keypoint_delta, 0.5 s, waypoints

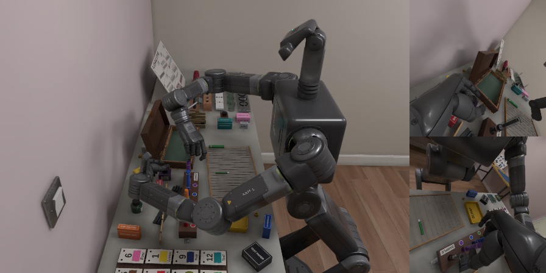R -23 807 1078, 2 100 -1, 62 -2 -79, 37, tips 16 12 114, 15 83 118, 6 44 74, -10 40 66, -21 39 60. L -148 871 1097, 68 36 64, 70 -7 -71, 11, tips 15 -29 124, 15 -65 126, 6 -43 74, -10 -41 66, -22 -39 59. Base. Camera 980, 1 56 83, 100 -2 0

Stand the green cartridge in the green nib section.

R559551547531500481482500514t502518493i502479490m500499499l499500500 L500500500503500498497500504t500500500i500500500m500500500l500500500
